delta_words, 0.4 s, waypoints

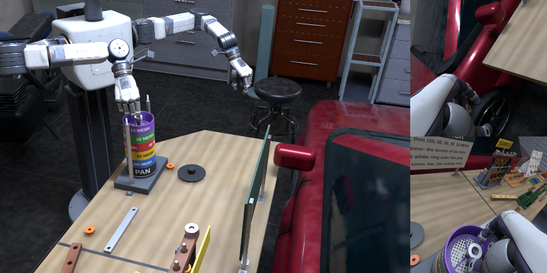R -209 665 1193, 14 99 5, 25 1 -97, 12, tips 15 26 125, 15 63 126, 6 44 66, -10 42 59, -21 40 54. L 175 771 1642, 0 100 0, -71 0 71, 22, tips 15 -21 125, 15 -73 126, 6 -44 74, -10 -40 66, -21 -39 60. Base. Camera 917, 1 53 85, 100 -3 0

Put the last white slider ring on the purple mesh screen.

R down 23 tipaway 0 close 12t501507499i501493499m500500500r500500499l500500500 L right 0 close 1t500500500i500500500m500501500r500500500l501500500
